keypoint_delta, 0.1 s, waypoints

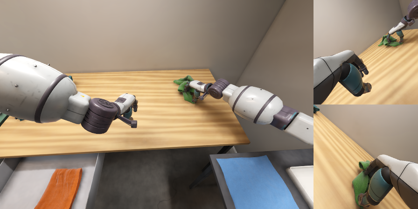R 236 643 652, -11 97 22, -41 -25 88, 69, tips 22 14 152, 30 103 153, 6 105 153. L -120 504 383, 4 98 20, -16 21 -97, 30, tips 21 -33 153, 30 -83 154, 6 -84 154. Base. Head 0 49. Camera 1498, 0 75 66, 100 0 0

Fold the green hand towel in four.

R498500507476486549529519437t502543492i500472497m500483498 L500499500499502495500500504t500500500 B500500500 E498500
